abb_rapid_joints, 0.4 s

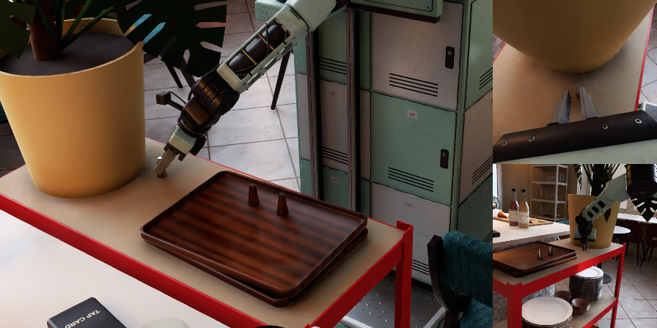R joints -51 79 -57 85 32 31 65, 832 -61 27, 31 -54 -78, -87 -50 0, 18. Torso joints 785. Camera 1839 1106 890, -64 -58 -50, -64 77 -8
MoveAbsJ [-51.5,79.3,-56.5,85.4,32.4,31.4,65.2], vmax, fine, tool0;
g_MoveTo 18.2;
Set_torso [785.1];

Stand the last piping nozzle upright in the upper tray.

MoveAbsJ [-53.1,77.3,-57.5,86.7,31.6,32.8,65.2], vmax, fine, tool0;
g_MoveTo 11.2;
